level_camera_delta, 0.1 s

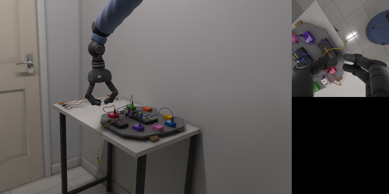R -185 376 1189, 12 99 3, -99 12 -11, 13, tips 0 -18 158, 15 17 160, -15 17 160. Base. Camera 1335, 2 27 96, 100 -6 0

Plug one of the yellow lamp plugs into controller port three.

R469520480498463489499t500500500i500500500m500500500 B500500500
